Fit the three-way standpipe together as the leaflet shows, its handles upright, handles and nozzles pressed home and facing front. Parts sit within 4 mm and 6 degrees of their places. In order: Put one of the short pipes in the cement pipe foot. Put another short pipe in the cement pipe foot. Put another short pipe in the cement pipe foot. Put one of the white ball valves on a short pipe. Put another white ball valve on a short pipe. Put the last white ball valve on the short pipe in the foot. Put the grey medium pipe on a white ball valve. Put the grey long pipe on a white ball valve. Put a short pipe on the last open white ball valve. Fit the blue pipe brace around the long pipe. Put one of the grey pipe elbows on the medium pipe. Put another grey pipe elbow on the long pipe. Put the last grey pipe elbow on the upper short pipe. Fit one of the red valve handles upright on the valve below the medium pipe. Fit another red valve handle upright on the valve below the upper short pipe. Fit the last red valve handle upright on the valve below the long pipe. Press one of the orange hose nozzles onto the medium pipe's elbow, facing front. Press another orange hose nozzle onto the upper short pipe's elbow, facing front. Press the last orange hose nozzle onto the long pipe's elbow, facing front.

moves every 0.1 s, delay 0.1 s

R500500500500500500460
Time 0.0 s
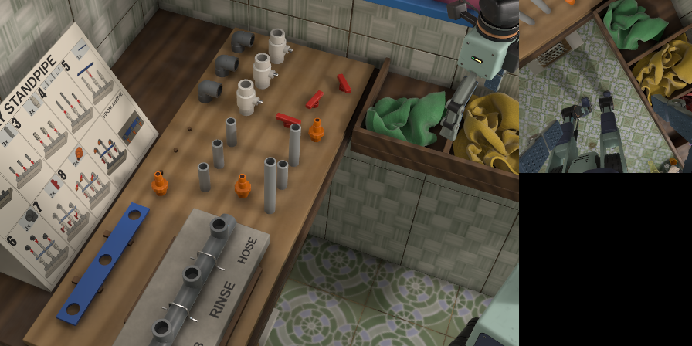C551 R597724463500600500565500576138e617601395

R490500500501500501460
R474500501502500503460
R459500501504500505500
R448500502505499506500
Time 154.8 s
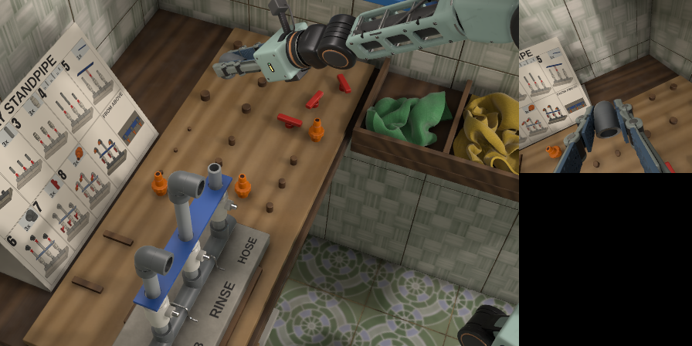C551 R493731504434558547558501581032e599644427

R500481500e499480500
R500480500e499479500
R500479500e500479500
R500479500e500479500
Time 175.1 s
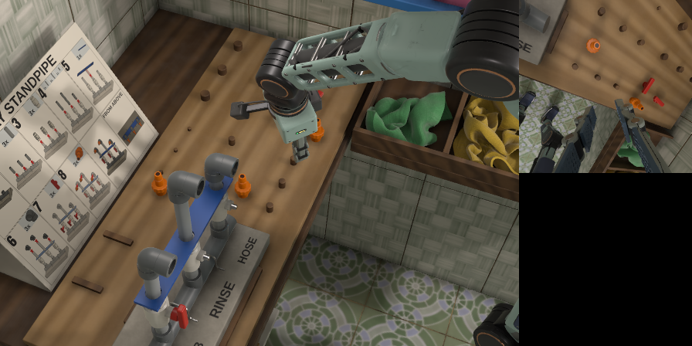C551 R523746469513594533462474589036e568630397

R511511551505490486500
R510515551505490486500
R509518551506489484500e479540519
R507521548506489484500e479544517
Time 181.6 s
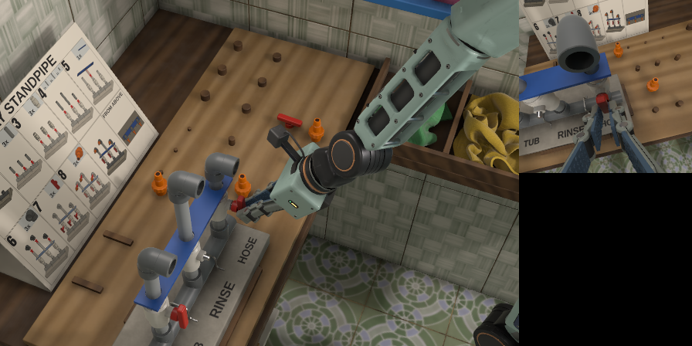C551 R502745428446581524540500592013e587615409

R495497501498500495500
R494497501499500496500
R494495501499500496500
R494496502499500497500e491512467
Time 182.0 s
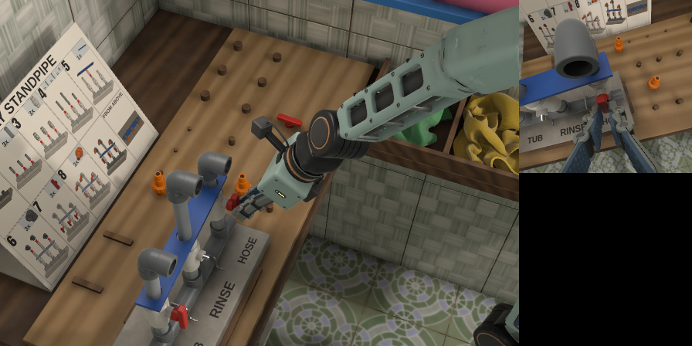C551 R500744429453586519540501592013e583617388

R494498505499500498500e492510481
R493500504500500498500e492508490
R493501503500500498500
R496502502501500501500
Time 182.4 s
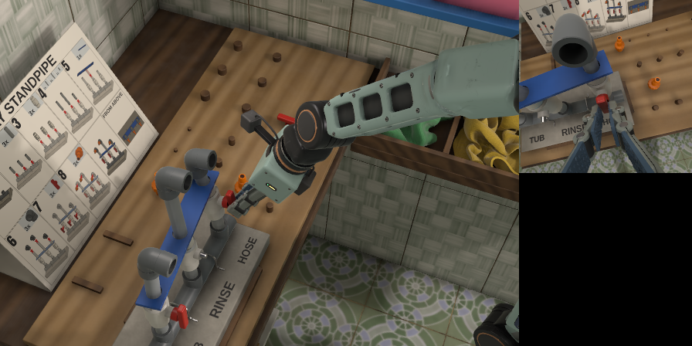C551 R498743429457588518540501592013e580621378

R501504500502500504500
R504510500501500505500e507488536
R504511500500500504500e508488553
R505506500501500502500e511490558
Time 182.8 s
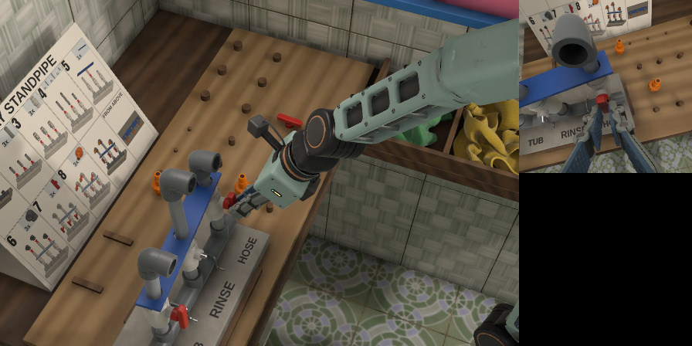C551 R499744429451585521540501592013e582618384

R508507501502500501500
R509508501502500502500e507500545
R505505500501500504500e506503539
R504504501502500504500e503504531
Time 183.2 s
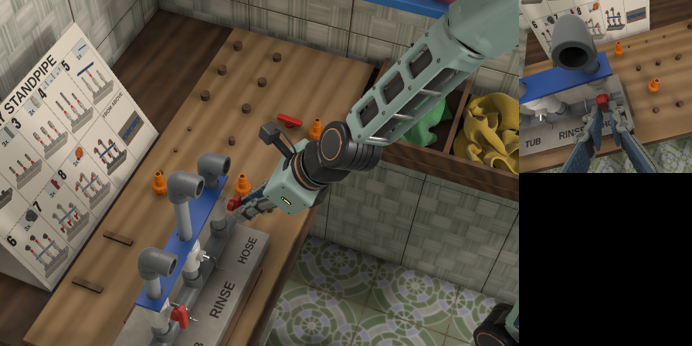C551 R501745428447581524540500592013e587615407

R503503500502500505500e501505523
R502502499501500504500
hold
hold
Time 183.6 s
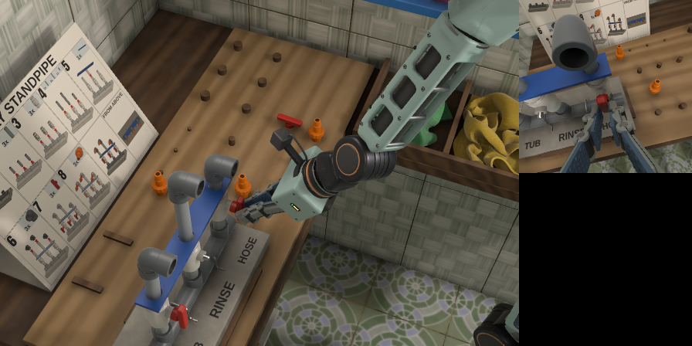C551 R501746428442578525540501592013e588617418

hold
R500500500500500500523
hold
hold
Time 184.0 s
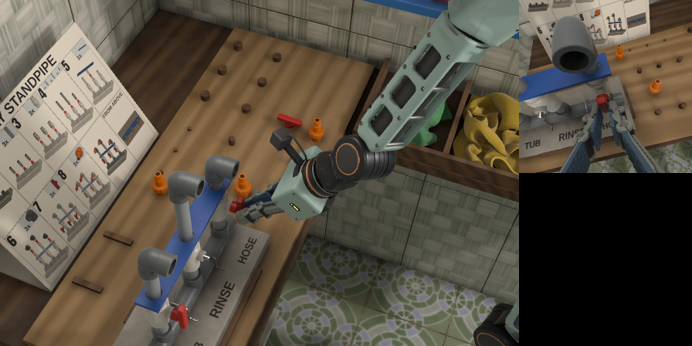C551 R501746428442578525540501592016e588617418

hold
hold
hold
R502500499
R513500495
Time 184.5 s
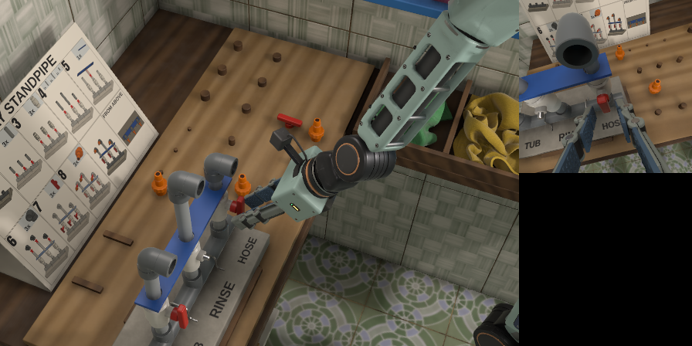C551 R501746428442578525540501592036e588617418

R525500493
R531501502501502501500
R531503516501505500500
R523504534500508500500
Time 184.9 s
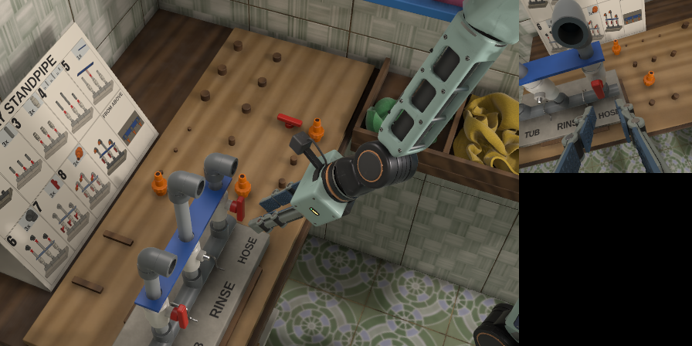C551 R510746427442577526541500591036e592615418

R513504547500509500500
R509506553500509500500
R507506553500510500514
R506507552500510500500
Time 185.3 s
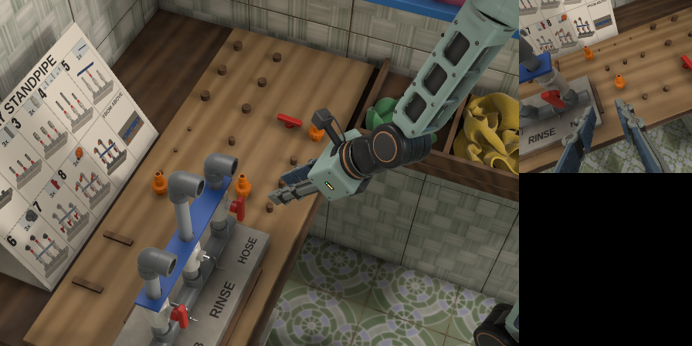C551 R518748444445577533552500586036e595615424

R505508553500510500500
R502508553501510500500e498512521
R499509552501510500500e495514520
R499512550500510500500e491516517
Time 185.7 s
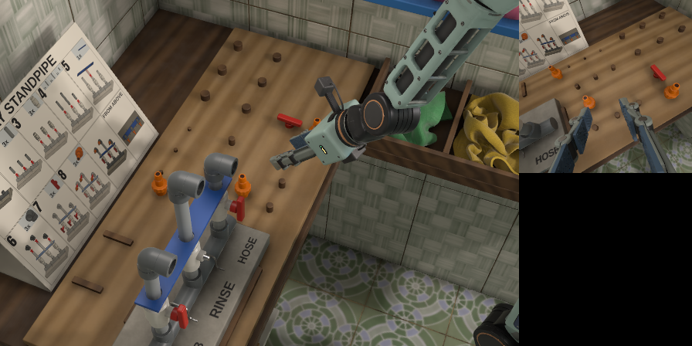C551 R520751467451577541564500577050e595620433

R500516550500511500500
R502519548501512501500
R504522545501513501500
R507524544501513500500
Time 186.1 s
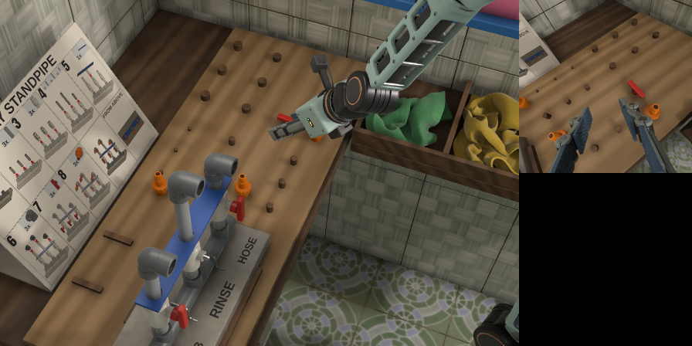C551 R521759492459577549577500564050e589630443

R508523540501512500500
R507518531501510500500
R505513520501507500500
R503506509
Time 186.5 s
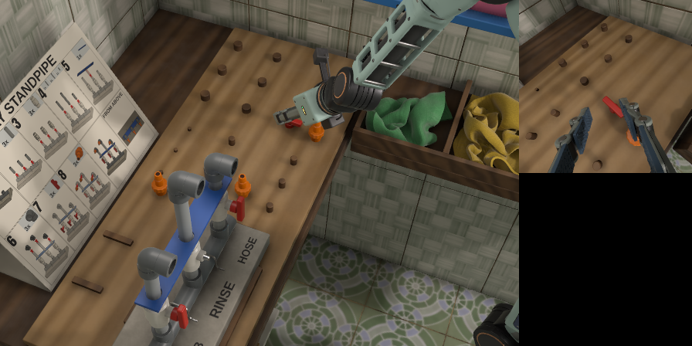C551 R524768506467576555586500551050e585637446

hold
R500499500
hold
hold
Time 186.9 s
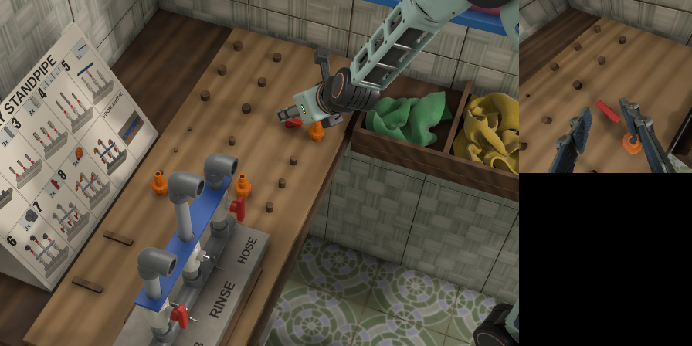C551 R525769509469576557587500549050e584639447

hold
R498510504499500501500
R496520508
R496522509e497520514
R496515506e498515510
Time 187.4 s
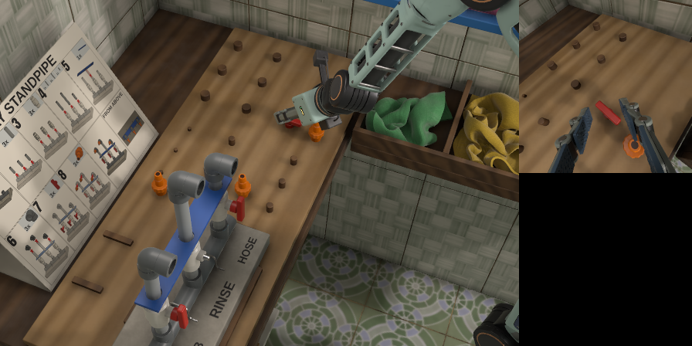C551 R524773510468576556587501549050e583643450

R498507503e499508505
Re500502501
hold
R500500500500500500460
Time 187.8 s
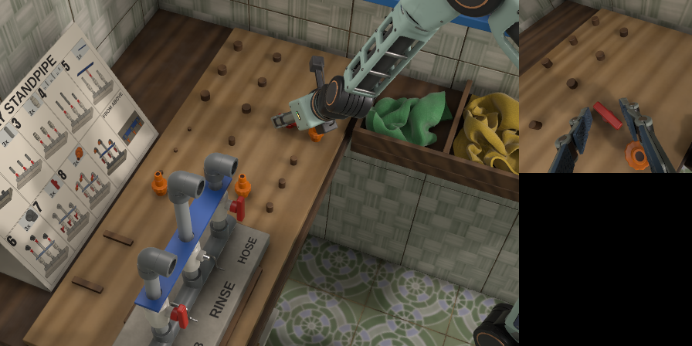C551 R523777512468576556587501549050e582647452

R500500500500500500460
R500500500500500500460
R500500500500500500460
R500500500500500500469
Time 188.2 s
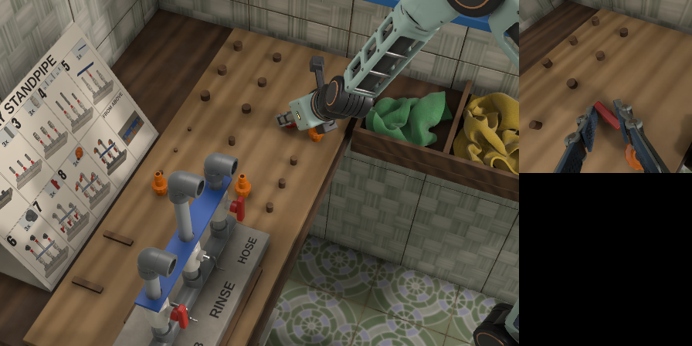C551 R523777512468576556587501549024e582647452

hold
hold
hold
hold
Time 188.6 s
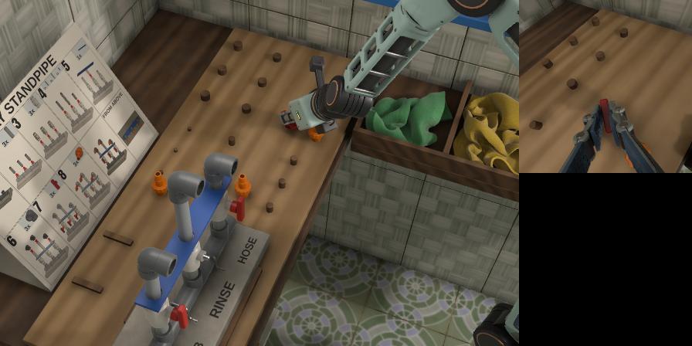C551 R523777512468576556587501549013e582647452

hold
R501486497
R501472492
R498463482498503502500
R494466472495507504500
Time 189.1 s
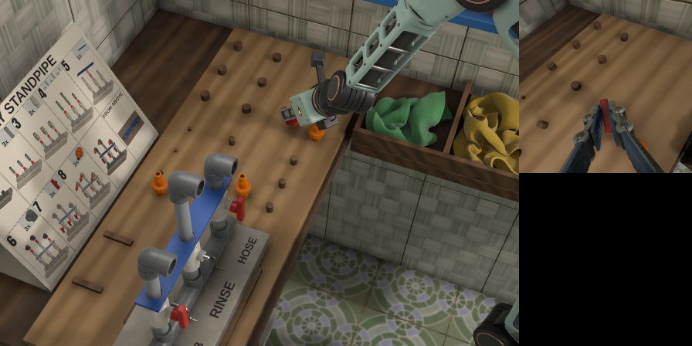C551 R523771511468576556587501549013e584642449

R493473461490513508500e505472474
R494481452486517511500e509476481
R496486449484520513500e510480485
R496488448483521515500
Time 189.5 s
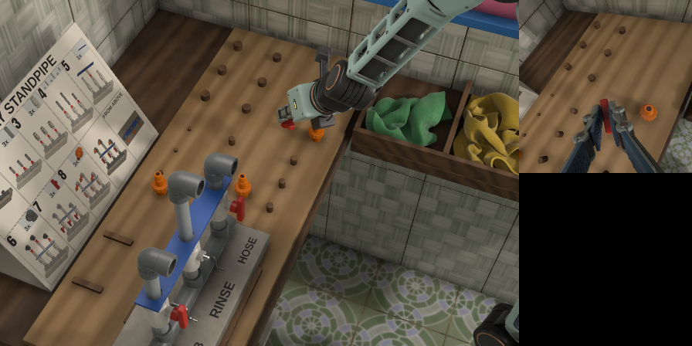C551 R521759495468580551593517532013e586630439

R497490447483521515500
R498491448483521515500
R497491448483521515500
R497491447482522515500
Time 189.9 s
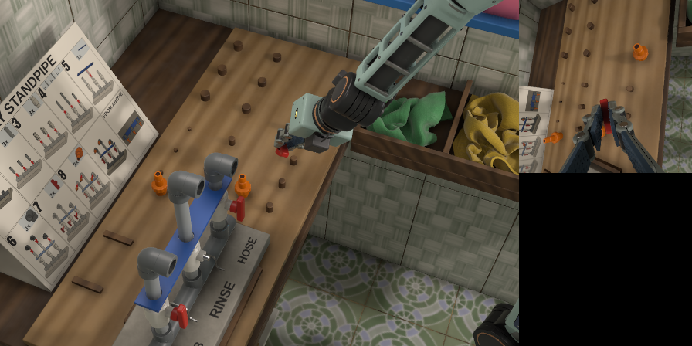C551 R519755472464583542591542495013e591623434

R497491448483522515500
R497491448483521515500
R496491449482521515500
R496492451482521515500e504500504
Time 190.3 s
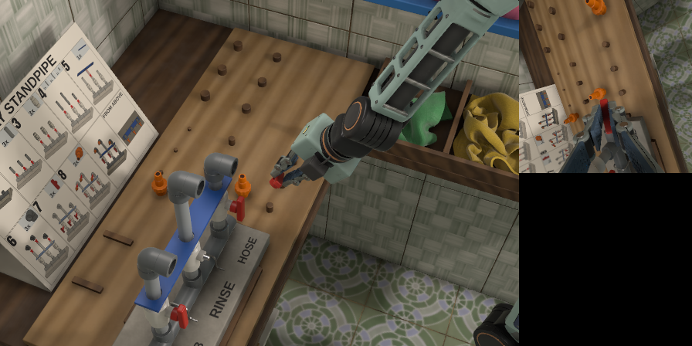C551 R517750449457584534571555456013e595619431

R494493453483522515500e500503507
R494494453483522515500
R493495456483521515500
R491495458482522516500
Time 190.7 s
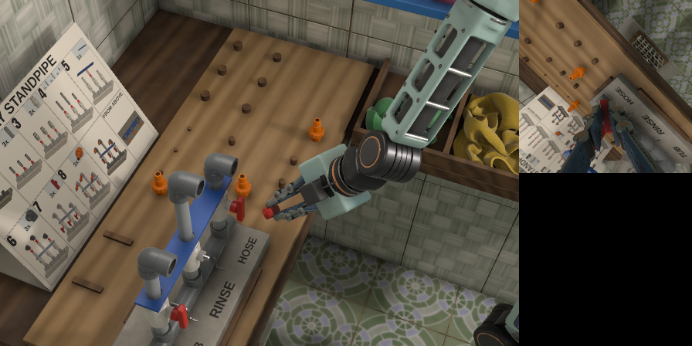C551 R515747428448581529539552424013e595619433

R490496462482522515500
R488498465483521515500
R486500468483521516500
R483501473483521516500e471531507
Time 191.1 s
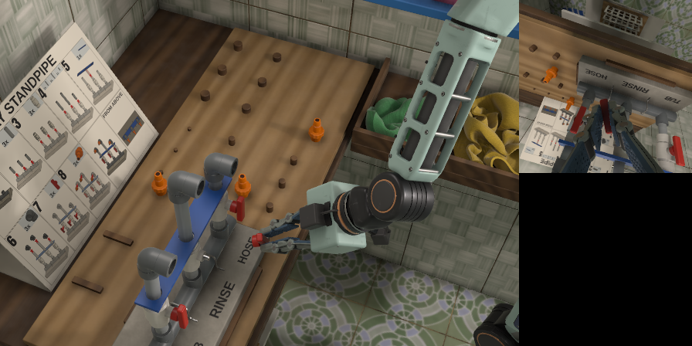C551 R510745411439574528500535406013e588626436

R480502477483521515500
R478502482485519513500
R478502489490513509500
R481501498495506505500
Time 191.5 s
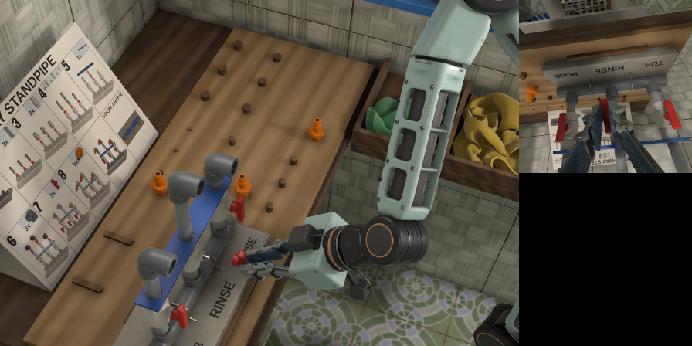C551 R500746400432566531463505407013e574641437

R489500502498502502500
hold
hold
hold
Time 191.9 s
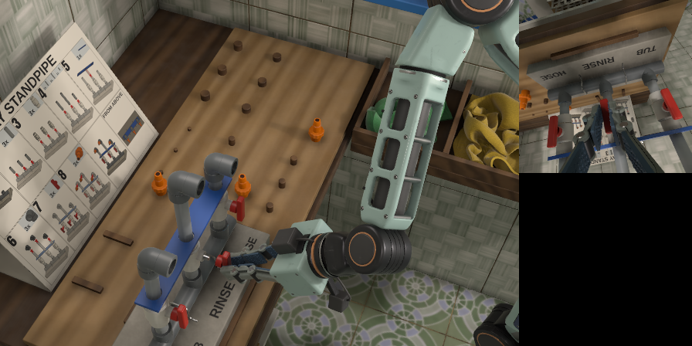C551 R496746401431565532460502409013e573642437

R495500502500499500500
R491500503500498501500
R491500503
R493500502499499500500
